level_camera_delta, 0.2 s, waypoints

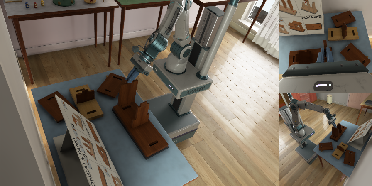R 45 702 816, -51 80 -32, -53 0 85, 7. Base. Camera 939, 9 69 72, 99 -14 0

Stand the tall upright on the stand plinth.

R506504502500500500493 B500500500
